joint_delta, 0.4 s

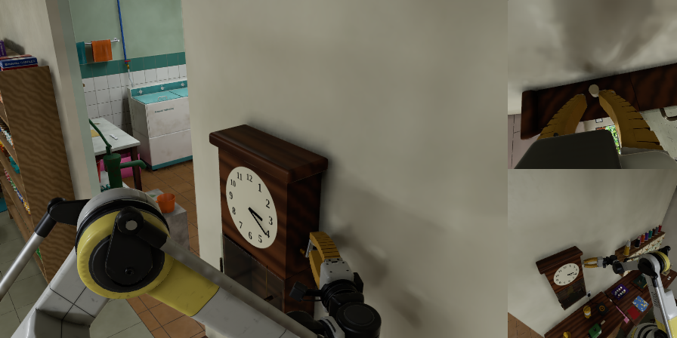R joints 42 40 137 90 77 0, 669 -231 1561, 81 58 -1, -1 0 -100, 25. Torso joints 533. Camera -104 -501 2102, 80 44 -41, 47 -88 -1

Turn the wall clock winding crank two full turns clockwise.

R495539516504492495497
